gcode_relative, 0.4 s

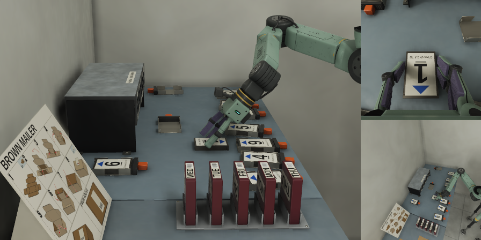R 687 191 28, 62 17 -77, 26 -96 0, 69. Base. Camera 437 1551 549, 23 -92 -32, -97 -24 0

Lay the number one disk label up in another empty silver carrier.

G91 G1 X7.3 Y-4.0 Z35.0 A0.0 B0.0 C-4.5 S60.4
